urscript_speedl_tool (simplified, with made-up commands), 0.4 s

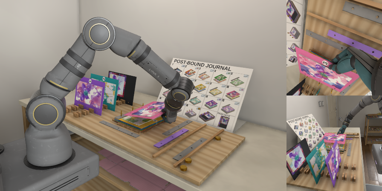R 98 332 917, -37 21 91, 18 97 -15, 0, tips 13 35 104, 18 42 106, 6 43 105. Base. Camera 1254, 1 28 96, 100 -5 0

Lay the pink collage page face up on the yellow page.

speedl(in_tool([-0.045, -0.013, 0.087, -0.02, 0.01, 0.16]), a=5)
rq_move(254)
set_thumb([0.000, 0.000, 0.000])
set_index([0.000, 0.000, 0.000])
set_middle([0.000, 0.000, 0.000])
set_base([0.000, 0.000, 0.000])
